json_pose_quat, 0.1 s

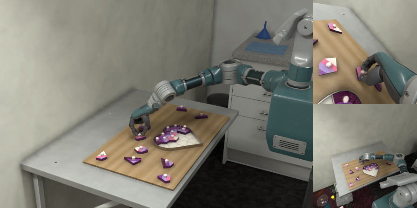R 634 -23 40, 0 -1 -100, 97 25 0, 14, tips 15 32 124, 23 62 126, 6 62 126, -10 40 66, -21 39 59. Base. Camera -103 1299 849, 41 -82 -41, -89 -45 2
{"arm": {"position": [0.634, -0.023, 0.040], "rotation": [0.002, 0.611, 0.792, -0.003], "gripper": 0.014, "thumb": [0.015, 0.032, 0.124], "index": [0.023, 0.062, 0.126], "middle": [0.006, 0.062, 0.126], "ring": [-0.010, 0.040, 0.066], "little": [-0.021, 0.039, 0.059]}, "base": [0.000, 0.000, 0.000]}

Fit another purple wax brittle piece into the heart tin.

{"arm": {"position": [0.633, -0.022, 0.034]}}
